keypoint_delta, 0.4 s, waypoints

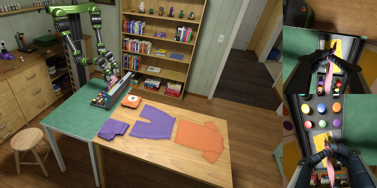R -297 948 1504, 0 100 0, -95 -1 30, 0, tips 0 -5 142, 12 6 144, -12 6 145. L -245 949 1666, 0 100 0, 95 0 -30, 0, tips 0 4 142, 12 -8 145, -12 -7 144. Base. Camera 1895, 3 58 81, 100 -6 0

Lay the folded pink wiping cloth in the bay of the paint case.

R558519480501501498501501498t500517490i500486493m500485492 L554520482501500498501500498t500483490i500516493m500514493 B500500500
